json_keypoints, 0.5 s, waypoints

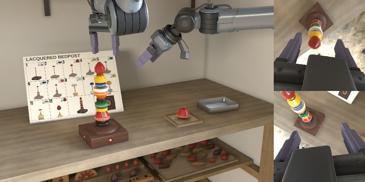R 437 9 305, 57 41 -71, 59 -81 0, 94. L 529 128 337, 4 -6 -100, -77 -64 1, 75. Base. Camera -613 549 566, 86 -41 -30, -44 -90 -2
{"right": {"points": [368.5, -40.8, 390.5, 403.4, 55.0, 305.3, 470.4, -37.3, 305.3]}, "left": {"points": [524.4, 135.1, 456.9, 492.8, 97.9, 337.5, 565.6, 158.9, 337.0]}, "base": [0.0, 0.0, 0.000]}

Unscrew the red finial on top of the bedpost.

{"right": {"points": [369.2, -41.7, 390.8, 404.2, 54.0, 305.6, 471.1, -38.3, 305.7]}, "left": {"points": [524.8, 134.2, 457.3, 493.4, 96.9, 337.8, 566.2, 157.9, 337.3]}, "base": [-31.4, 40.5, -0.001]}
